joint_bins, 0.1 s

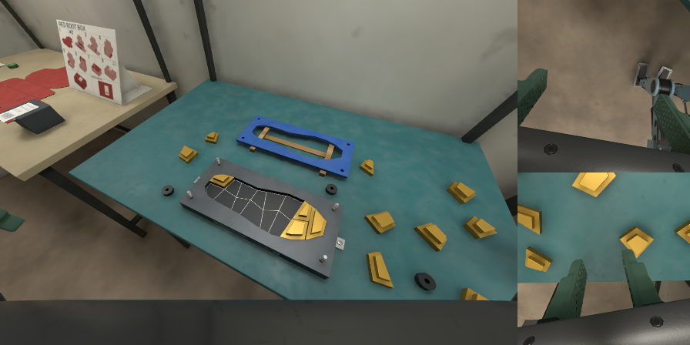R joints 123 97 -70 129 104 -109 -42, 315 -451 125, -2 -1 -100, 97 -25 -2, 38. L joints 120 98 -66 129 104 -107 33, 316 451 127, -1 0 -100, 0 -100 0, 110. Torso joints 344. Base. Head 0 52. Camera 210 0 388, 62 0 -78, 0 -100 0

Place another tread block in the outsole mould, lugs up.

128 128 128 128 128 128 129 88 128 129 128 128 128 128 127 255 128 129 139 121 128 128
